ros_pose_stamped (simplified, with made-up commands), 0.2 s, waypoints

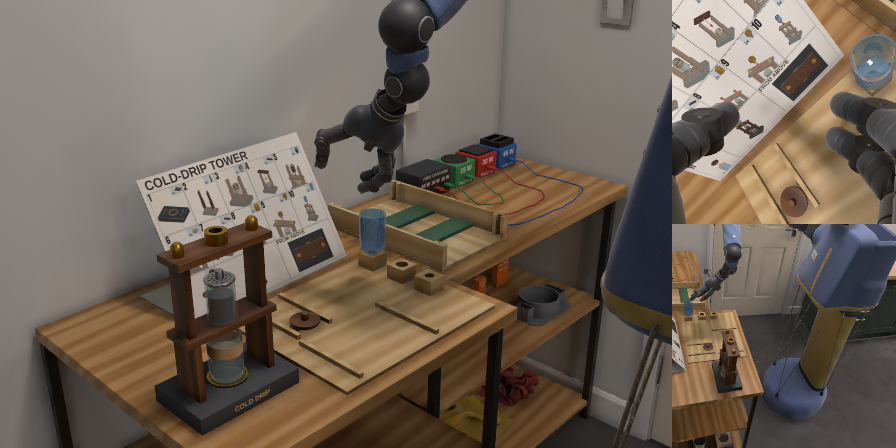R 805 -123 1047, 63 -11 -77, -65 -62 -45, 70, tips 0 -47 177, 15 45 178, -15 46 178. Camera -163 981 1560, 62 -68 -39, -75 -66 -2
pose: {position: {x: 0.8052, y: -0.1233, z: 1.0468}, orientation: {x: -0.838, y: 0.427, z: -0.324, w: 0.102}}
gripper: {position: 0.0698}
thumb: {thumb_x: 0.0000, thumb_y: -0.0469, thumb_z: 0.1767}
index: {index_x: 0.0152, index_y: 0.0451, index_z: 0.1779}
middle: {middle_x: -0.0152, middle_y: 0.0455, middle_z: 0.1779}

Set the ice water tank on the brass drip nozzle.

pose: {position: {x: 0.8118, y: -0.1577, z: 1.0291}, orientation: {x: -0.869, y: 0.370, z: -0.325, w: 0.051}}
gripper: {position: 0.0705}
thumb: {thumb_x: 0.0000, thumb_y: -0.0475, thumb_z: 0.1767}
index: {index_x: 0.0152, index_y: 0.0455, index_z: 0.1780}
middle: {middle_x: -0.0152, middle_y: 0.0459, middle_z: 0.1779}
